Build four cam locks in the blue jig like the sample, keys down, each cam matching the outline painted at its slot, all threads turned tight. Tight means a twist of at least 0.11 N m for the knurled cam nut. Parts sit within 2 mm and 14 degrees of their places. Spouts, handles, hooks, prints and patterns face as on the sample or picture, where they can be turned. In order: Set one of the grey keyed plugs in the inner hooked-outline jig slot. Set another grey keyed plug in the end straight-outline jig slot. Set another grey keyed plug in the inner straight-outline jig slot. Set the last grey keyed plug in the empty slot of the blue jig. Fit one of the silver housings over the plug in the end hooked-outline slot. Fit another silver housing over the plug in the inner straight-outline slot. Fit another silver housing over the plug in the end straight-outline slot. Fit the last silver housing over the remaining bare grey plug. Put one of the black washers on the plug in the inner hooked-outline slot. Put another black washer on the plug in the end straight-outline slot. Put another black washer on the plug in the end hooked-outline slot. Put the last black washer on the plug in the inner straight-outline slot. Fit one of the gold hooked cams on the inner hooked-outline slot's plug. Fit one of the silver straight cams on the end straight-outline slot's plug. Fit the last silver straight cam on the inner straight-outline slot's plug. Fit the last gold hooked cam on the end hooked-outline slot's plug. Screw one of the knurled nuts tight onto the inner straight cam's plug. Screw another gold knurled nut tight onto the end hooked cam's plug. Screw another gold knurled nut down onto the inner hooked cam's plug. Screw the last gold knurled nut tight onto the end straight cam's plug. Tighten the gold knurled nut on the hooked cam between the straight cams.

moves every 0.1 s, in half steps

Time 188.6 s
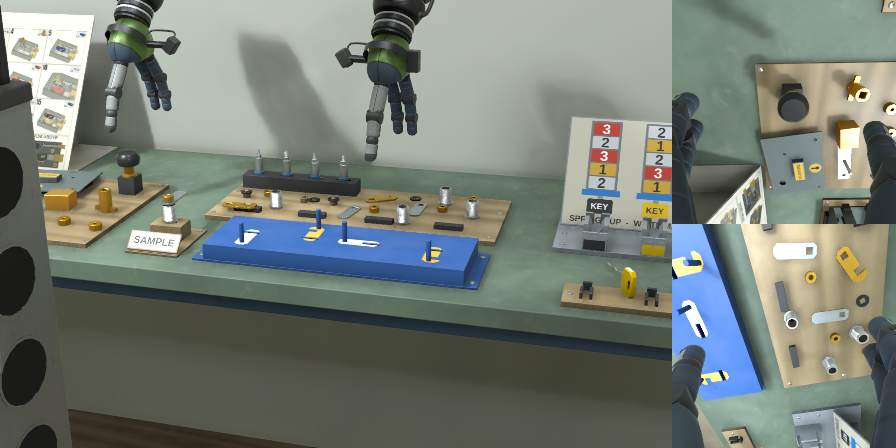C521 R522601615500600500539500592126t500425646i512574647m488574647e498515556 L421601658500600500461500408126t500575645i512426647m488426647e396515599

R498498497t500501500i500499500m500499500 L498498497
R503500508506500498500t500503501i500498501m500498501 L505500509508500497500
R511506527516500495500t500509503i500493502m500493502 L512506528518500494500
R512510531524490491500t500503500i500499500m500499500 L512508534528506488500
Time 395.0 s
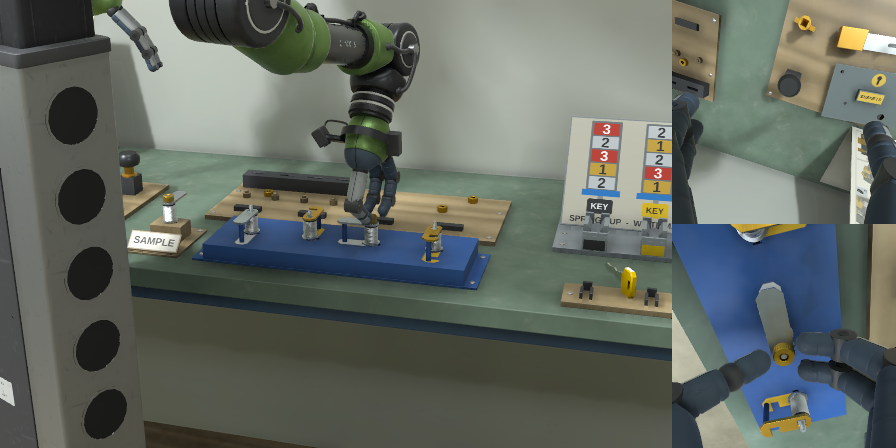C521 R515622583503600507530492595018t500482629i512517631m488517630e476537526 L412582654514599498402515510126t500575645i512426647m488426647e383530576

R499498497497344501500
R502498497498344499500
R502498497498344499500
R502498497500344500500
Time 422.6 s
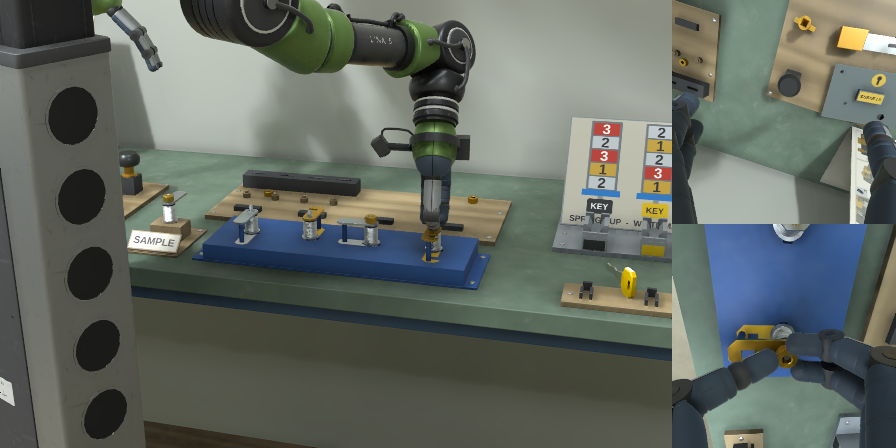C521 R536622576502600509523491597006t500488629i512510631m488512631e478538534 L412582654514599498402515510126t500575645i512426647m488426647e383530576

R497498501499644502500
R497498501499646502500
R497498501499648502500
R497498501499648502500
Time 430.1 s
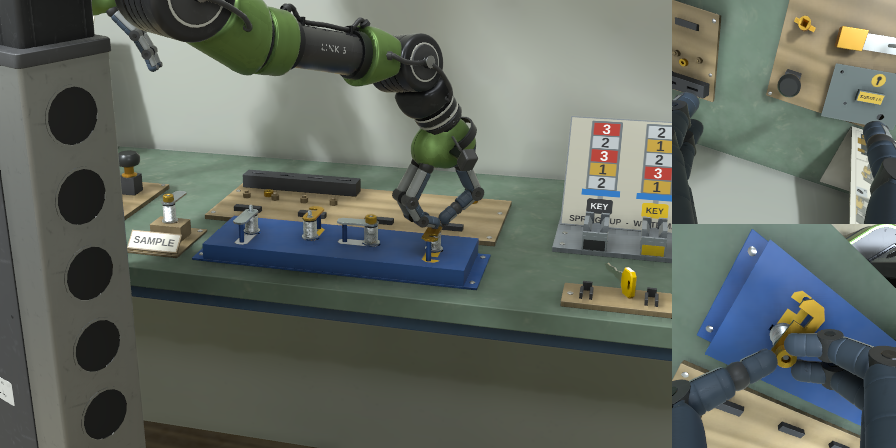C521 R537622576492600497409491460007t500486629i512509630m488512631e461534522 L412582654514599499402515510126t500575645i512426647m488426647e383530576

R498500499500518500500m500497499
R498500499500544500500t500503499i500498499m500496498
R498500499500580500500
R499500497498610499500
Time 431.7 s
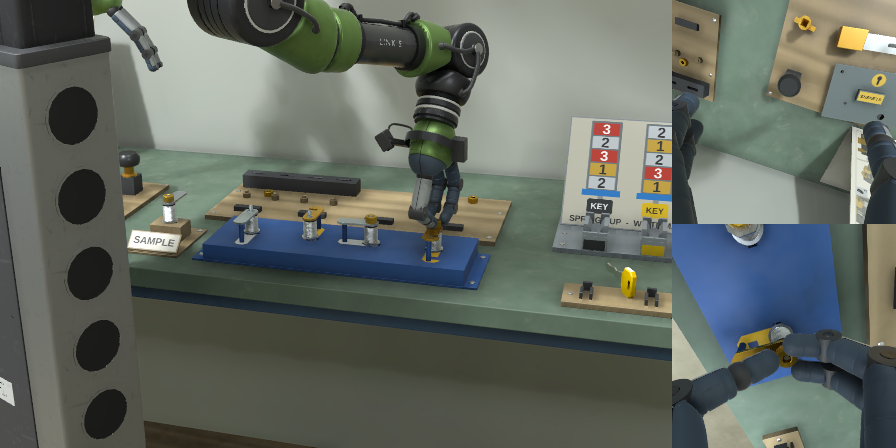C521 R536622576505600508553490584005t500488629i512508630m488512631e479538535 L412582654514599498402515510126t500575645i512426647m488426647e383530576

R498498499498654503500
R498498499499656502500
R498498499499656502500
R497498501499656502500
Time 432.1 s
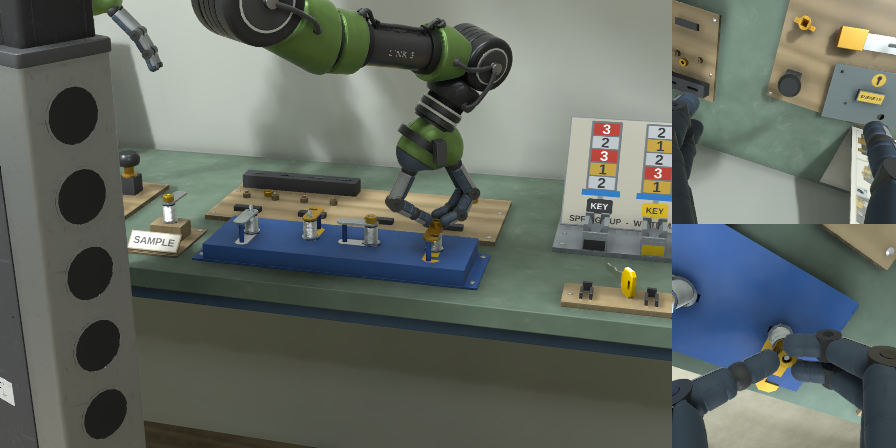C521 R537622576509600502598491518005t500488628i512508630m488512631e479538536 L412582654514599498402515510126t500575645i512426647m488426647e383530576

R497500501501656503500
R497498501501656503500m500493496
R497498501501656503500
R497498501501656503500
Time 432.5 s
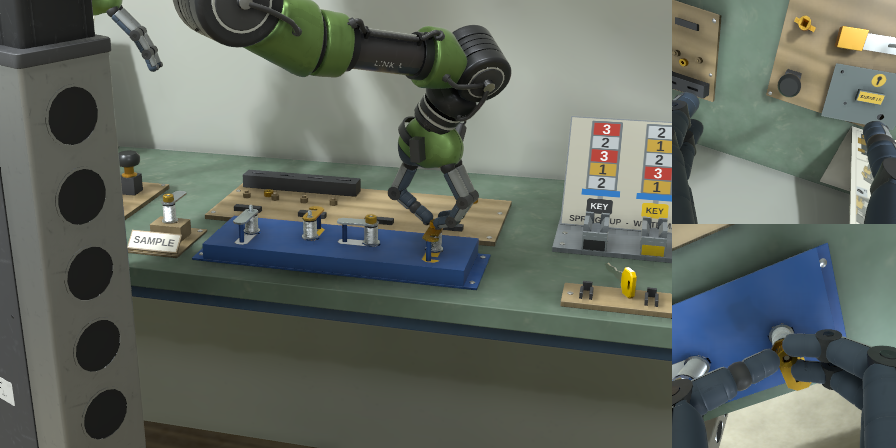C521 R537622576507600495579491440005t500488629i512508630m488512631e473537534 L412582654514599498402515510126t500575645i512426647m488426647e383530576

R500500500502656501500
R500498500500656500500
R501498498500654500500
R498498499500652500500
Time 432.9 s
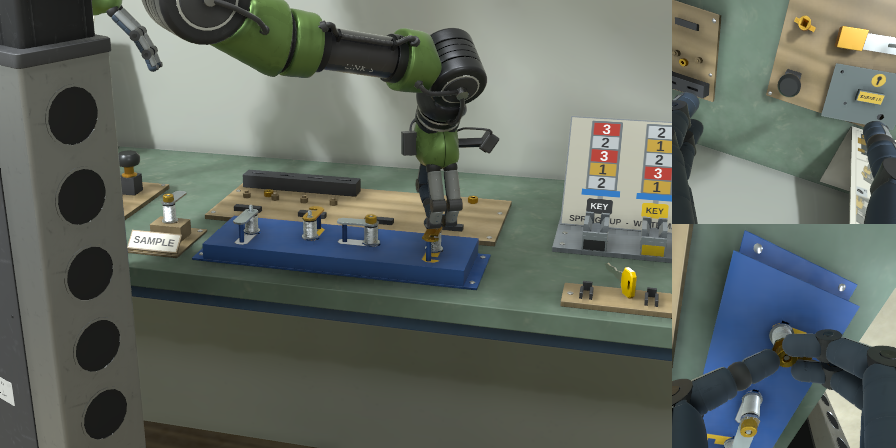C521 R537622576501600491520491402005t500488629i512508630m488512631e465536530 L412582654514599498402515510126t500575645i512426647m488426647e383530576

R500498500501642498500
R502498501502624497500
R503498502502596497500t500502499i500499500m500496498
R502498501502560497500t500501500i500499500m500499500
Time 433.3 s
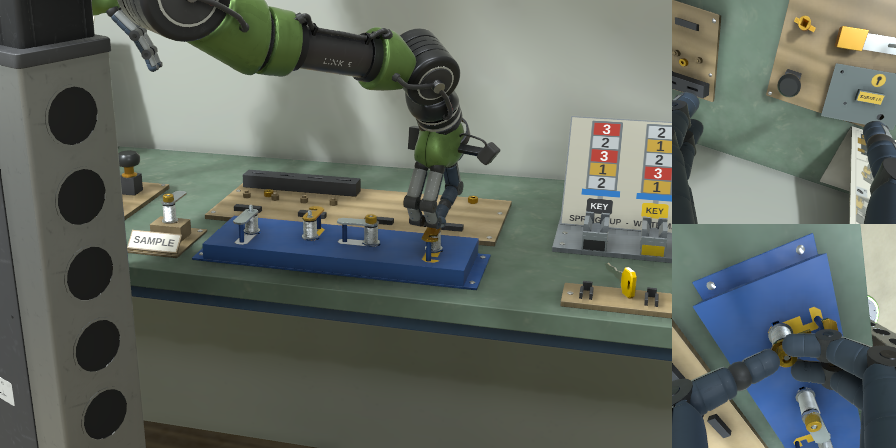C521 R537622576494600493444491418005t500488629i512508630m488512631e460534525 L412582654514599498402515510126t500575645i512426647m488426647e383530576

Rt500499500i500501500m500501500
Rt500497500i500503500m500503500
Rt500496500i500504500m500504500
Rt500496500i500505500m500504500
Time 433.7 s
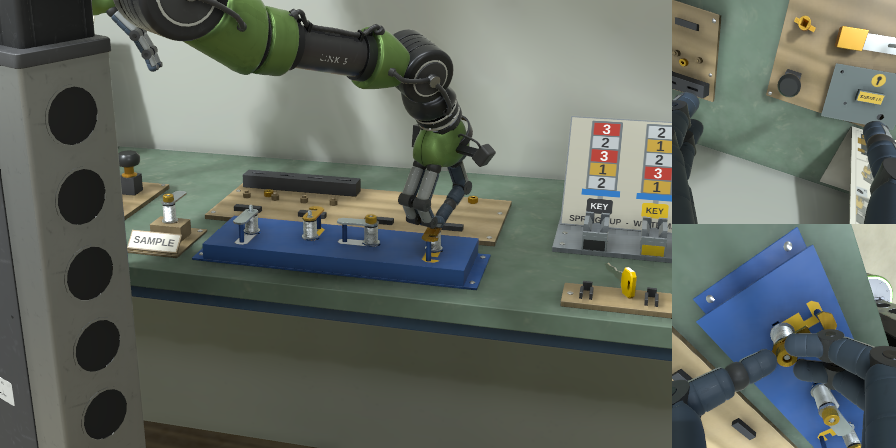C521 R537622576494600494433492426010t500485629i512510630m488514631e460534524 L412582654514599499402515510126t500575645i512426647m488426647e383530576

Ri500506500
Rm500501499
Rt500499500
Ri500502500
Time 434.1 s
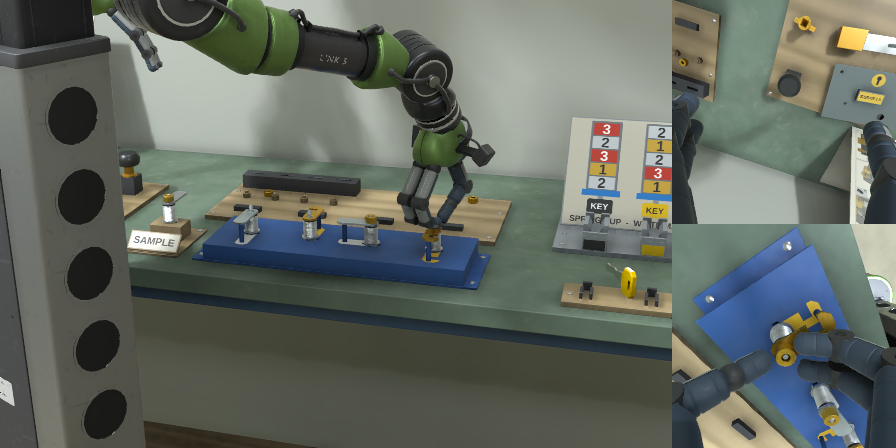C521 R537622576494600494433492426016t500483629i512516630m488517631e460534524 L412582654514599499402515510126t500575645i512426647m488426647e383530576

Ri500501501
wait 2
R499500502500474500500
R499500502500444500500
R497500501500406500500
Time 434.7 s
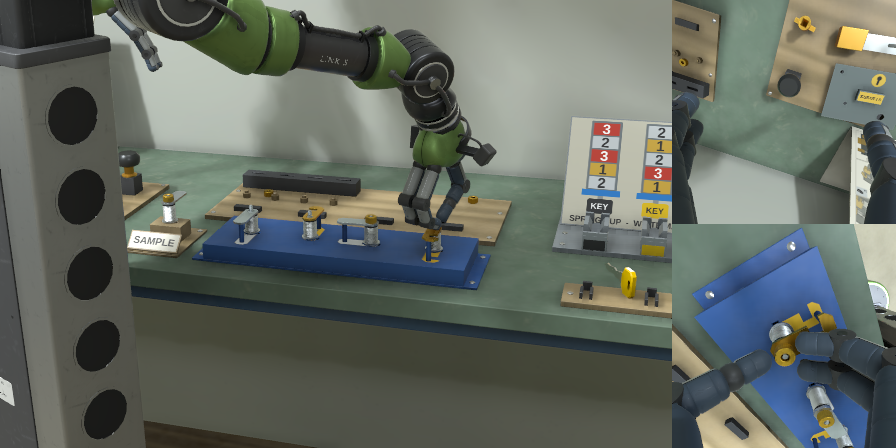C521 R536622576494600493441491420017t500482629i512517631m488517631e460534525 L412582654514599499402515510126t500575645i512426647m488426647e383530576

R499498502500380500500
R501498503503360499500
R501498503503350499500
R501498503504346501500
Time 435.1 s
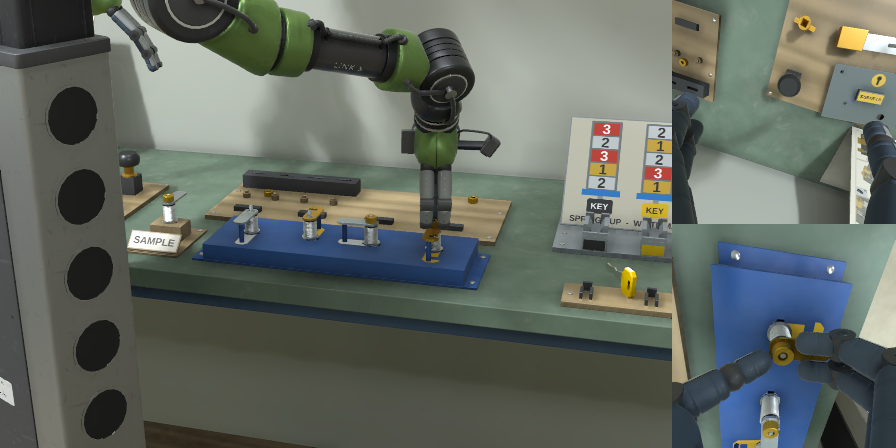C521 R536622576499600490494490401017t500482629i512517631m488517631e464535529 L412582654515599499402515510126t500575645i512426647m488426647e383530576

R498498503504346501500
R499498502503344502500
R497498501502344501500
R496498499501344503500
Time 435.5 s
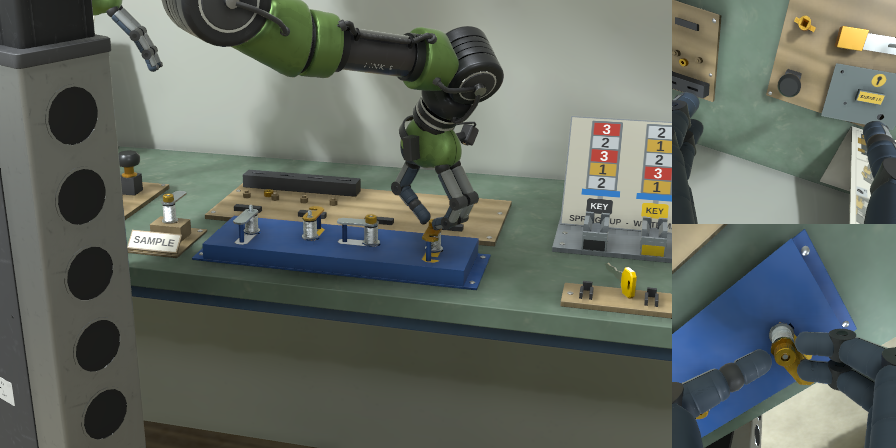C521 R536622576507600494576491436017t500482629i512517631m488517631e472537533 L412582654514599499402515510126t500575645i512426647m488426647e383530576

R497498498501346503500
R497498498501346503500
R498498499501346503500
R497498498499346502500
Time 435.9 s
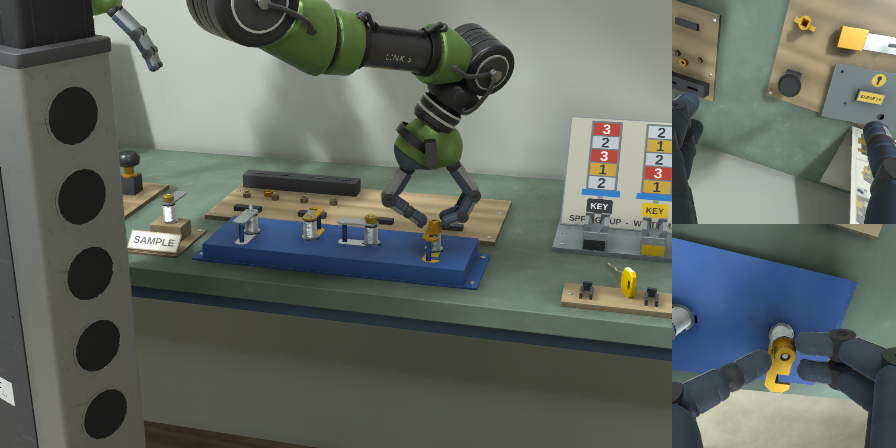C521 R536622576509600501600491502017t500482629i512517631m488517631e478538536 L412582654514599498402515510126t500575645i512426647m488426647e383530576

R498498499499346502500
R498498496499346502500
R498498496499344502500
R498498496500344500500
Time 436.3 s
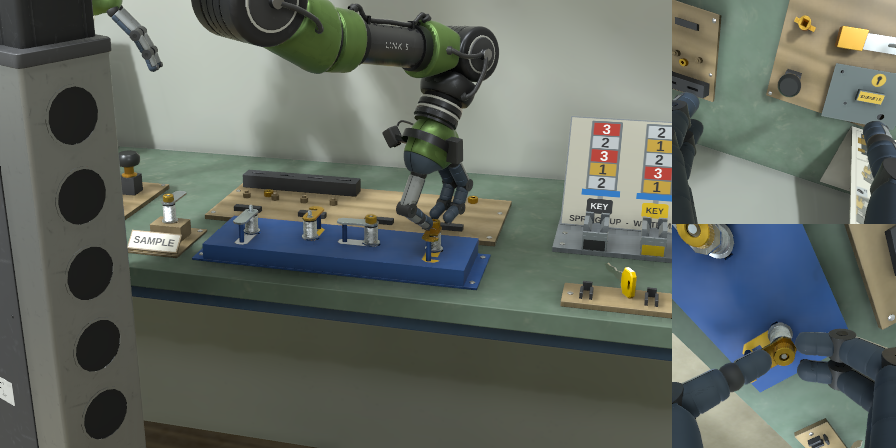C521 R537622576506600507567491574017t500482629i512517631m488517631e479538535 L412582654514599498402515510126t500575645i512426647m488426647e383530576

R499500497500344500500
R501500496498344499500
R502498497498344499500
R501498496498344499500
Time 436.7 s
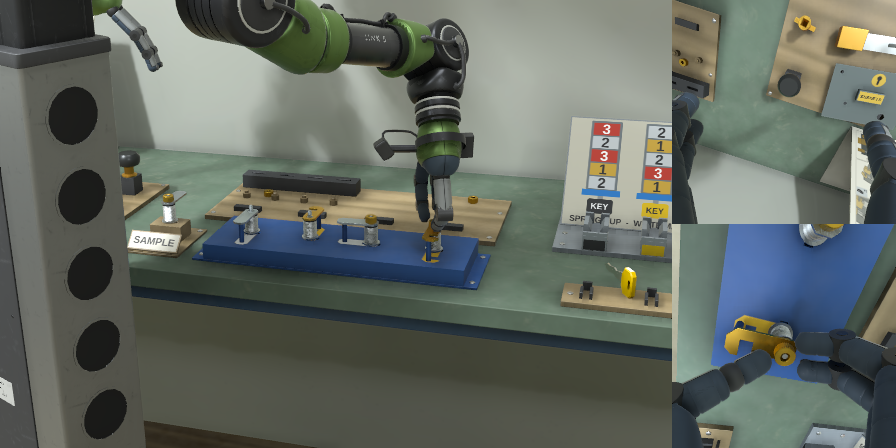C521 R537622576498600509480490598017t500482629i512517631m488517631e476537531 L412582654514599498402515510126t500575645i512426647m488426647e383530576

R501498498498346499500
R501498498499346497500
R500498500501346498500
R500498500501348498500
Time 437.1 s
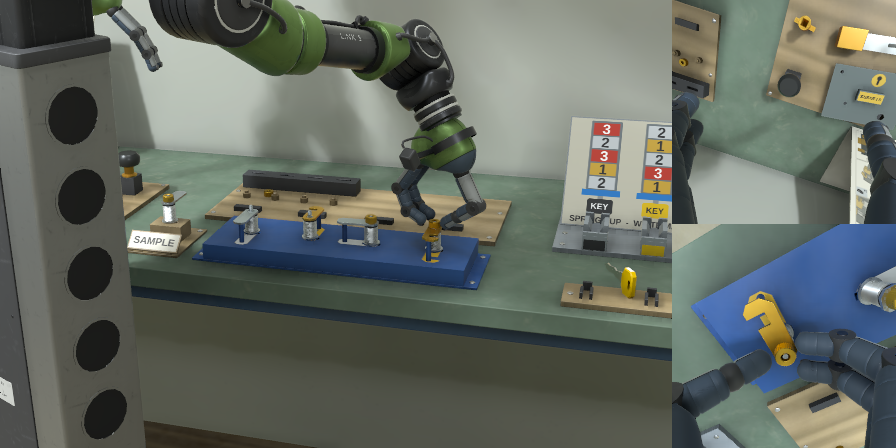C521 R537622576491600505415490552017t500482629i512517631m488517631e470536524 L412582654514599498402515510126t500575645i512426647m488426647e383530576

R500498500501352498500
R502498501502366497500
R503498499502384497500
R506498499503416495500
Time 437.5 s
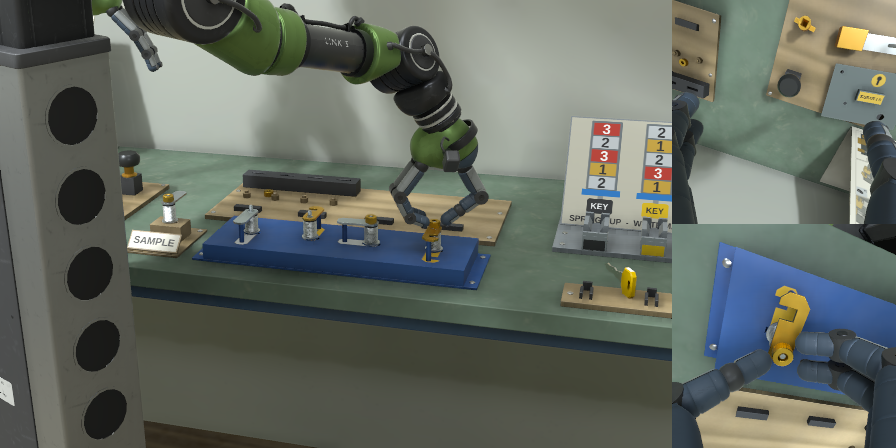C521 R536622576490599498402489481017t500482629i512517631m488517631e463534521 L412582654514599499402515510126t500575645i512426647m488426647e383530576

hold
R503500499501476496500
hold
R500500500
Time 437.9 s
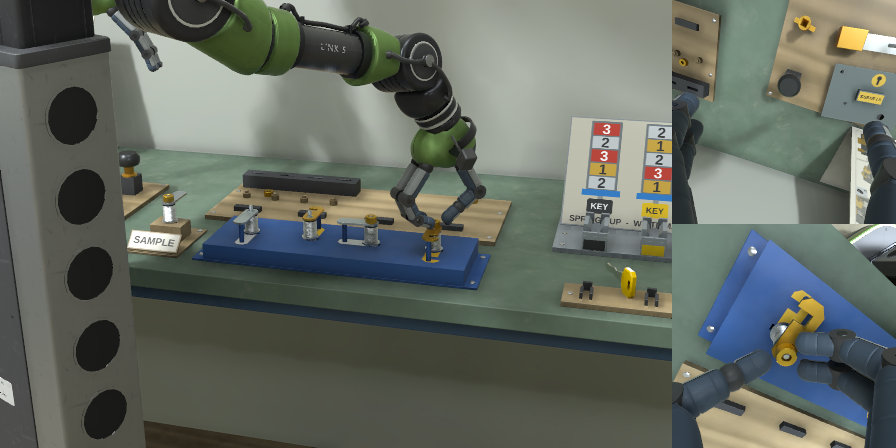C521 R537622576492600497408492461017t500482629i512517631m488517631e461534521 L412582654514599499402515510126t500575645i512426647m488426647e383530576

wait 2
Rt500501500i500498500m500498500
R498500499i500498499m500499499
Rt500503499i500497499m500497499
R498502499t500504500i500495500m500495500
Rt500504501
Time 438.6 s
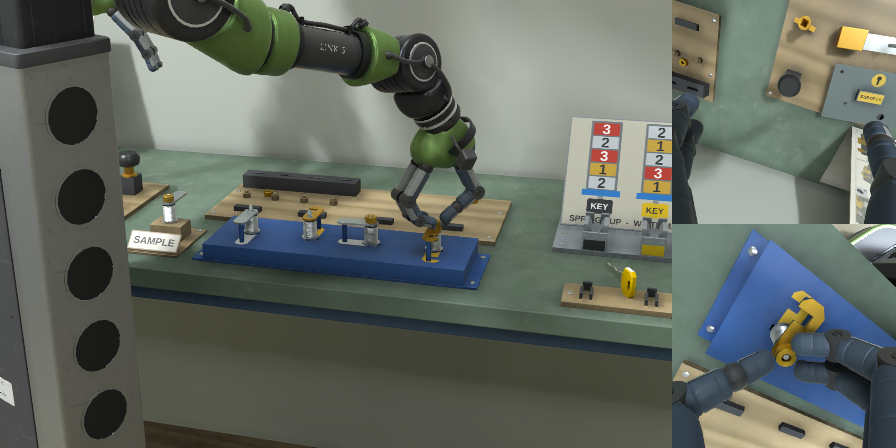C521 R537622576493600497409492460010t500485629i512513630m488513630e461534521 L412582654514599499402515510126t500575645i512426647m488426647e383530576

Rt500504501i500496501m500496501
Rt500499500i500495500m500495500
Ri500495500m500501500
Rt500502499i500499499m500499499
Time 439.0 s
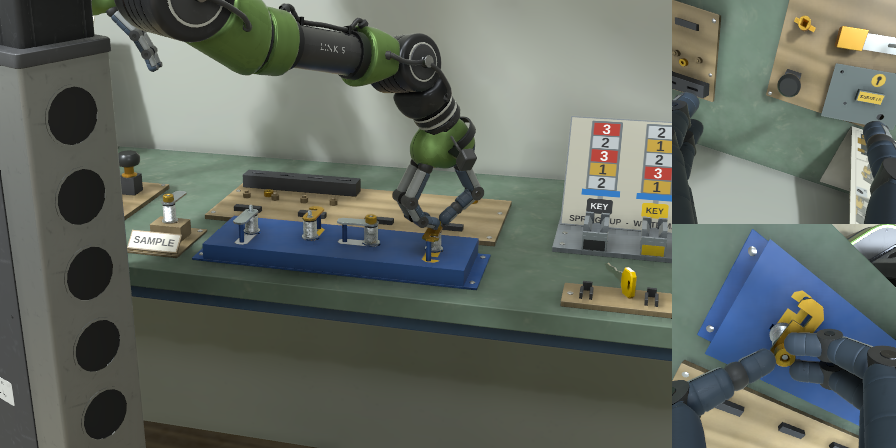C521 R537622576493600497409492460008t500485629i512509631m488511631e461534521 L412582654514599499402515510126t500575645i512426647m488426647e383530576

R500500500t500506498i500499499m500498499
Rt500507497i500499498m500497498
R500500500501504503500
R498500499501528503500t500504498m500496498
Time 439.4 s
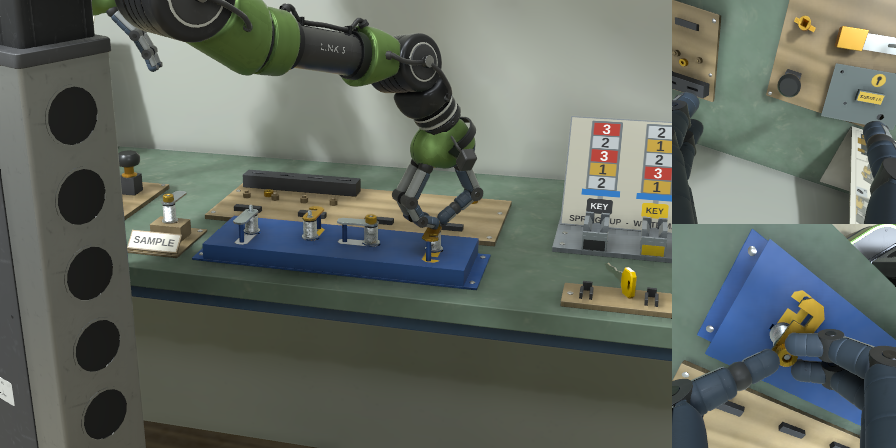C521 R537622576492600497409492460006t500488629i512510631m488512631e462534521 L412582654514599499402515510126t500575645i512426647m488426647e383530576

R499500497499558502500
R499500497500592500500
R501500498498618499500
R501500498499638497500
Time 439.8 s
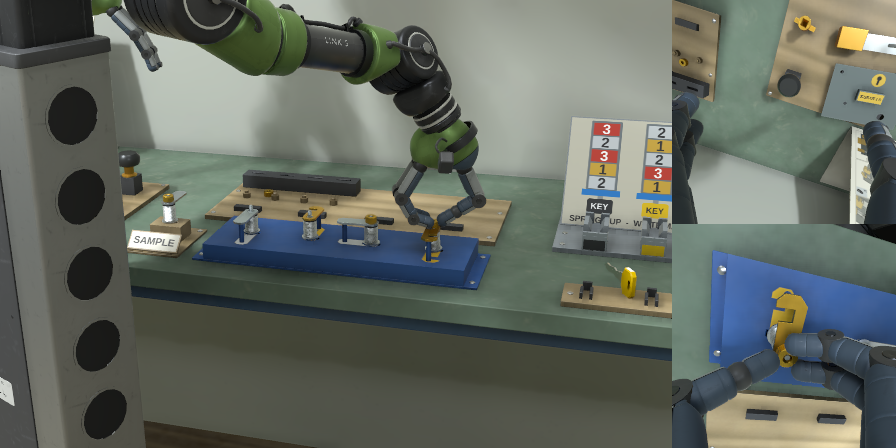C521 R536622576490599501401490506005t500488628i512509630m488512631e464534521 L412582654515599499402515510126t500575645i512426647m488426647e383530576

R503500499498650496500t500504498i500497498m500494497
R503500499498654496500
R503500499497656498500t500505498
R501498498497656501500
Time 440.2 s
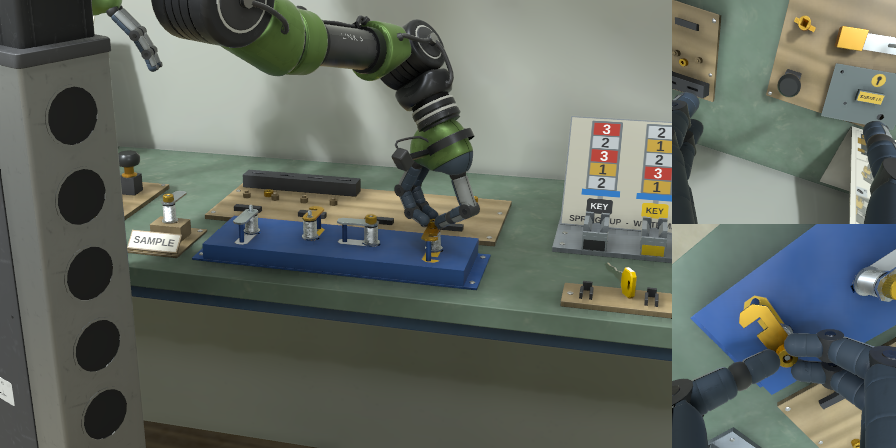C521 R536622576493600507429490569005t500488628i512509630m488512631e471536526 L412582654515599499402515510126t500575645i512426647m488426647e383530576

R499498497497656501500
R498498499497656501500t500504498m500493496
R498498499497656501500
R498498499498654503500
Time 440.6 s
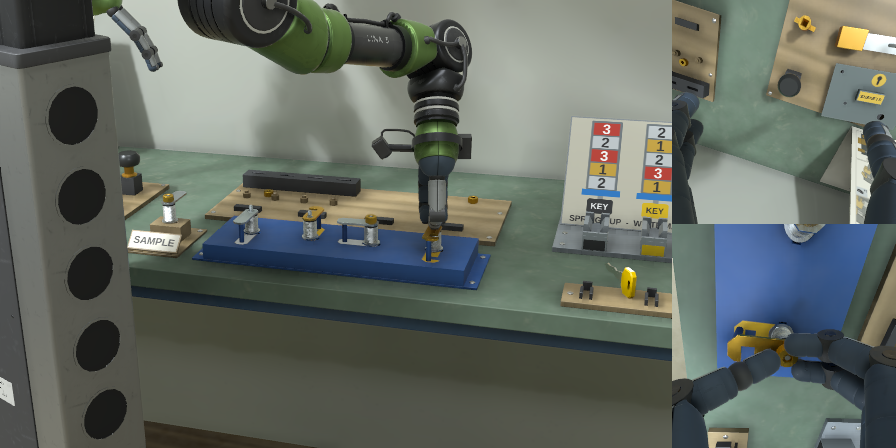C521 R536622576502600510514490599005t500489628i512509630m488512631e477538532 L412582654514599498402515510126t500575645i512426647m488426647e383530576

R498498499498654503500
R498498499498654503500
R497498501498654503500
R497498501499654502500
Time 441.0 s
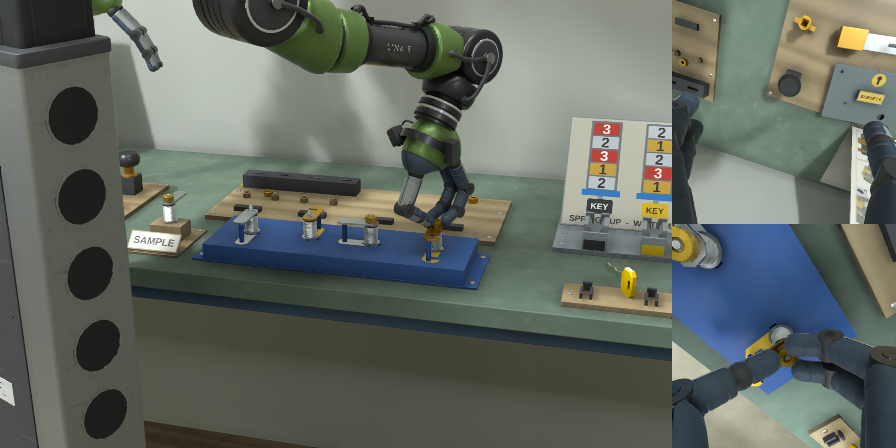C521 R536622576506600507575491565005t500489628i512509630m488512631e480538536 L412582654514599498402515510126t500575645i512426647m488426647e383530576

R497498501499656502500
R498498499499656502500
R498498499499656502500
R497498501501656503500
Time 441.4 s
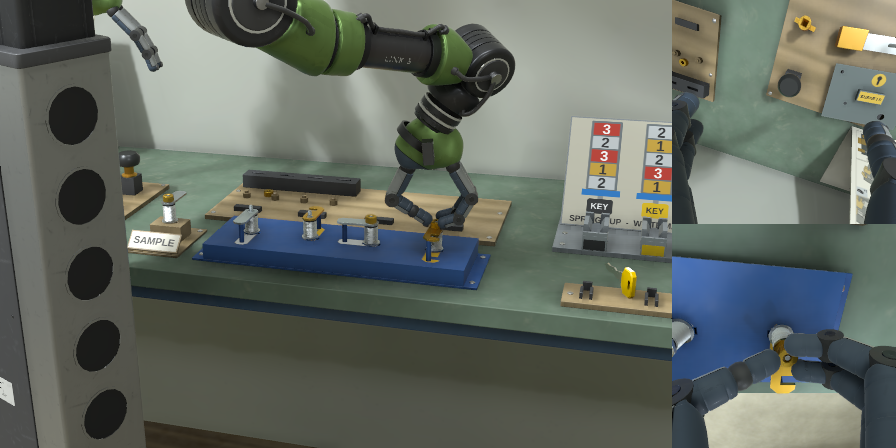C521 R537622576509600498597491479005t500489628i512509630m488512631e477538535 L412582654514599498402515510126t500575645i512426647m488426647e383530576

R497498501501656503500
R497498501501656503500
R498498499501656503500
R500498500500656500500
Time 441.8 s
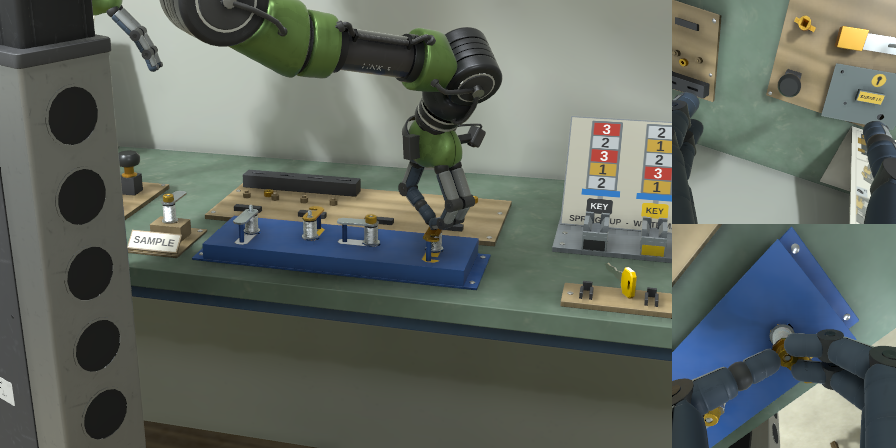C521 R537622576504600492550491414005t500489628i512509630m488512631e470537533 L412582654514599498402515510126t500575645i512426647m488426647e383530576

R500498500500654500500t500504499i500497500m500492495
R500498500500652500500
R500498500501650498500
R500498500501636498500
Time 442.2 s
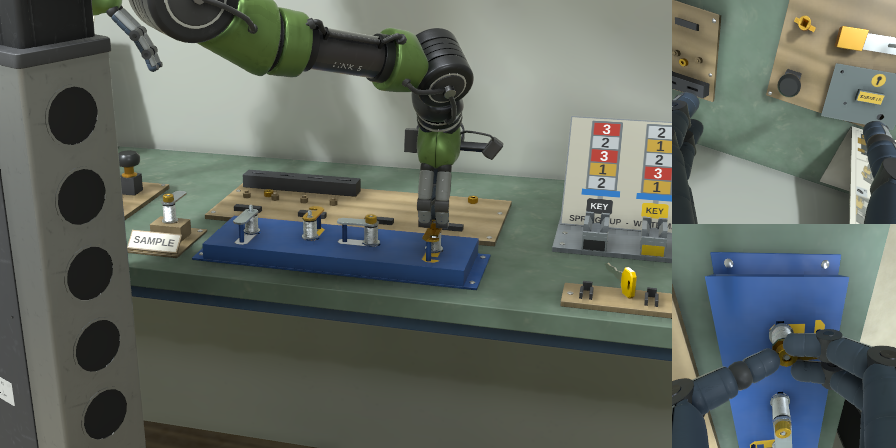C521 R537622576496600491472490404005t500488629i512508630m488512631e463535528 L412582654514599498402515510126t500575645i512426647m488426647e383530576

R500500500502618497500t500504498i500499499m500493496
R502498501502582497500t500502499m500497498
Rt500499500i500501500m500501500
Rt500498500i500502500m500502500
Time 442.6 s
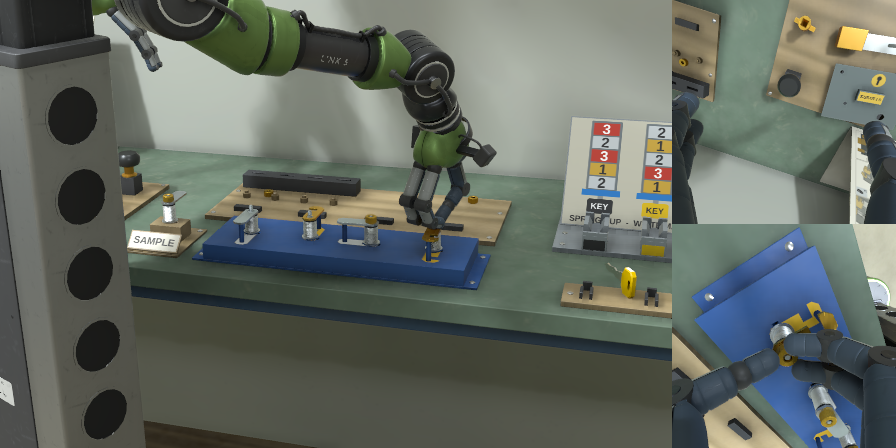C521 R537622576494600494434492425006t500488629i512509630m488513631e460534524 L412582654514599499402515510126t500575645i512426647m488426647e383530576

Rt500496500i500503500m500503500
R498498499t500496500i500505500m500504500
Rt500496500i500507500m500504500
hold
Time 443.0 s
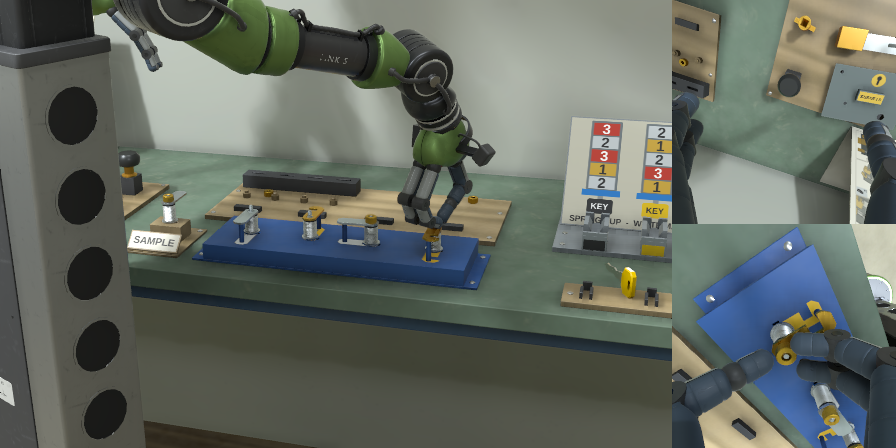C521 R537622576494600494433492426015t500483629i512514630m488517631e460534524 L412582654514599499402515510126t500575645i512426647m488426647e383530576

hold
R498500499500474500500t500499500m500500499
R497500501500446500500
R499500502500410500500
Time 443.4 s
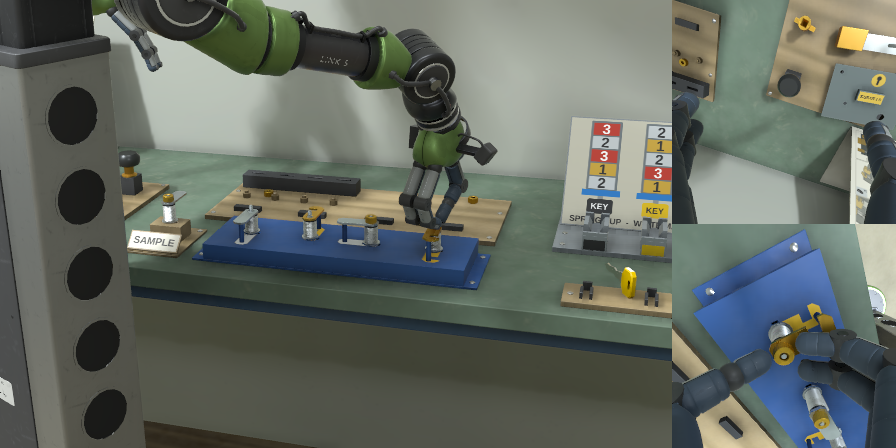C521 R536622576495600493445491417018t500482629i512517630m488517630e460534525 L412582654514599499402515510126t500575645i512426647m488426647e383530576

R499500502500386500500
R501498503503368499500
R501498503503358499500
R499498504504354501500
